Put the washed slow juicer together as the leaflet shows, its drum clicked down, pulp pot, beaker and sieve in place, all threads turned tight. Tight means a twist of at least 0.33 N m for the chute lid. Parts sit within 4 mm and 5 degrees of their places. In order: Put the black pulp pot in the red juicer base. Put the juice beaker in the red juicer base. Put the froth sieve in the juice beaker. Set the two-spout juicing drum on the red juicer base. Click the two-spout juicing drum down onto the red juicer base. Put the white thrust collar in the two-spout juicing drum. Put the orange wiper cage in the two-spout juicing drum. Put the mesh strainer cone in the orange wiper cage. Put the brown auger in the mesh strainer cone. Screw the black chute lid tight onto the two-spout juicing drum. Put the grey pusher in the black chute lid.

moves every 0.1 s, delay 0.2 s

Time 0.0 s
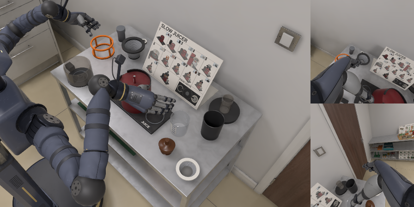C553 R510701408553563556576493435096t515488623i521606624m504606625r487607622l472604602e459702323 L433727529571563470486471405096t515512623i521394624m504394625r487393622l472396602e332736539

hold
B500500497
B500500490
B500500480
R500500499 B500500469
R500500498 B500500460
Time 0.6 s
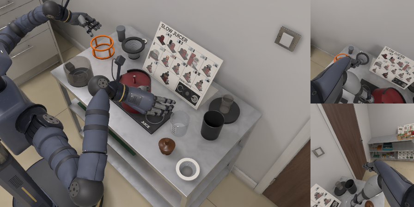C553 R510701406554563555575493434096t515488623i521606624m504606625r487607622l472604602e458702322 L435727528571563469485471406096t515512623i521394624m504394625r487393622l472396602e333736539

R500500498 L501500498 B500500452
B500500444
R500500499 B500500437
L501499499 B500500431
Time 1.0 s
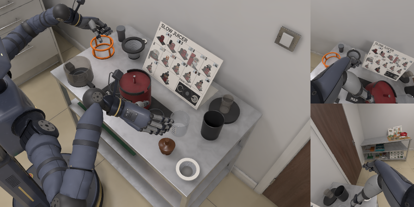C553 R509701389560563549567493426096t515488623i521606624m504606625r487607622l472604602e448702310 L447727518567563461475471408096t515512623i521394624m504394625r487393622l472396602e348736540

B500500426
B500500423
B500500421
B500500419
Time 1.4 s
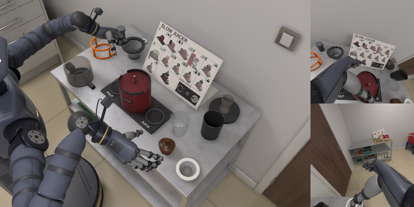C553 R500701353570563534548493413096t515488623i521606624m504606625r487607622l472604602e426702293 L471727493556563447454471416096t515512623i521394624m504394625r487393622l472396602e376736538

B500500419
B500500421
B500500424
B500500428
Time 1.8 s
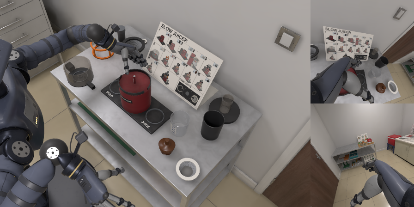C553 R483701319576563516526493404096t515488623i521606624m504606625r487607622l472604602e396702279 L488727462542563435435471430096t515512623i521394624m504394625r487393622l472396602e407736529

B500500433
B500500440
L500500501 B500500447
B500500456
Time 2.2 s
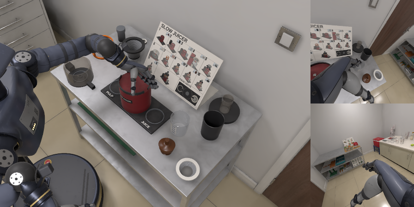C553 R461701293578563500505493400096t515488623i521606624m504606625r487607622l472604602e367702273 L496727432527563427422471445096t515512623i521394624m504394625r487393622l472396602e432736515

L500500502 B500500464
B500500474
R501500502 B500500484
R502500502 L500500502 B501500494
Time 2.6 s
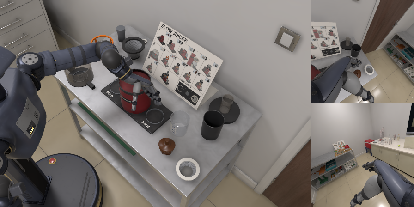C553 R446701281577563490492493401096t515488623i521606624m504606625r487607622l472604602e348702272 L498727414518563425415471456096t515512623i521394624m504394625r487393622l472396602e446736503

B509500499
B524500500
B539500500
B548500501
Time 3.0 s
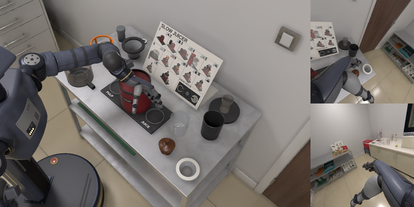C553 R445701279577563488490493401096t515488623i521606624m504606625r487607622l472604602e346702272 L500726412517563424414471457096t515512623i521394624m504394625r487393622l472396602e450736500

B550500501
B545500500
B535500500
B519500500
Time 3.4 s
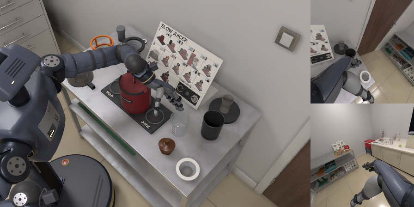C553 R468702277576564488490493401096t515488623i521606624m504606625r487607622l472604602e365702271 L522728409516563424415470457096t515512623i521394624m504394625r487393622l472396602e469736498

L496498500 B505500503
B499500512
B499500525
L501500502 B500500537
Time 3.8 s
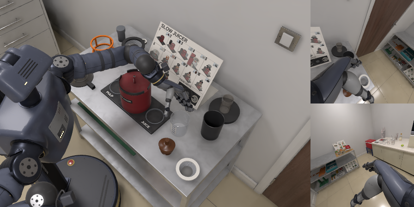C553 R475702277577563489491493401096t515488623i521606624m504606625r487607622l472604602e375702269 L529728409516563424415471457096t515512623i521394624m504394625r487393622l472396602e478736497

R505501502 B500500547
L501501502 B500500556
R499499501 B500500564
B500500571
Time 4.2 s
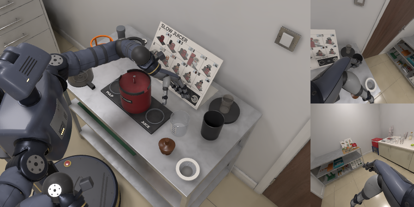C553 R489702289577563498503493400096t515488623i521606624m504606625r487607622l472604602e388702269 L527728427525563427421471447096t515512623i521394624m504394625r487393622l472396602e468736507

L500500501 B500500575
R501500501 B500500577
L500500501 B500500577
B500500576
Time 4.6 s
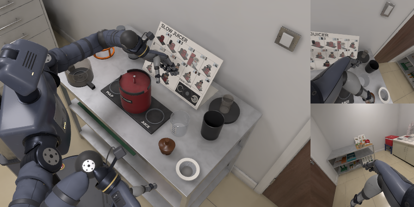C553 R508701311577563512521493403096t515488623i521606624m504606625r487607622l472604602e416702273 L519727453539563433432471433096t515512623i521394624m504394625r487393622l472396602e445737522

B500500572
B500500567
B500500560
B500500551
